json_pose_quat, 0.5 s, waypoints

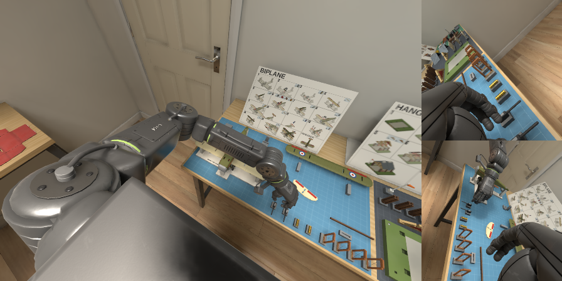R 301 -450 1045, -1 0 -100, 50 87 0, 50, tips 13 8 104, 20 70 105, 5 70 105, -8 34 55, -18 33 50. L 382 -89 866, 0 0 -100, 0 100 0, 18, tips 13 -24 105, 20 -54 105, 5 -54 105, -8 -34 56, -18 -33 50. Base. Head 32 53. Camera 116 37 1436, 52 32 -79, 52 -85 0
{"right": {"position": [0.301, -0.450, 1.045], "rotation": [0.002, -0.259, -0.966, 0.002], "gripper": 0.050, "thumb": [0.013, 0.008, 0.104], "index": [0.020, 0.070, 0.105], "middle": [0.005, 0.070, 0.105], "ring": [-0.008, 0.034, 0.055], "little": [-0.018, 0.033, 0.050]}, "left": {"position": [0.382, -0.089, 0.866], "rotation": [0.000, 0.001, 1.000, 0.002], "gripper": 0.018, "thumb": [0.013, -0.024, 0.105], "index": [0.020, -0.054, 0.105], "middle": [0.005, -0.054, 0.105], "ring": [-0.008, -0.034, 0.056], "little": [-0.018, -0.033, 0.050]}, "base": [0.000, 0.000, 0.000], "head": [0.552, 0.916]}

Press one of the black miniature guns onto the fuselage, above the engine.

{"right": {"index": [0.019, 0.071, 0.105]}, "left": {"position": [0.382, -0.088, 0.857], "rotation": [-0.003, -0.003, 1.000, 0.006], "index": [0.020, -0.055, 0.106], "middle": [0.005, -0.054, 0.106]}}
